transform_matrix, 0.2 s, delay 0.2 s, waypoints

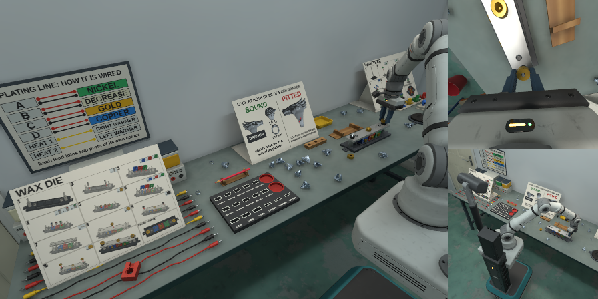R 429 -489 82, 0 0 -100, 94 -34 0, 27. Base. Camera -67 761 670, 72 -44 -53, -57 -82 -9
matrix: 0.337 0.941 0.002 0.429 0.941 -0.337 -0.003 -0.489 -0.002 0.002 -1.000 0.082; gripper: 0.027
base: 0.000 0.000 0.000

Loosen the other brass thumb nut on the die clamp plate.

matrix: -0.369 0.929 0.003 0.429 0.929 0.369 -0.001 -0.489 -0.002 0.003 -1.000 0.082; gripper: 0.035
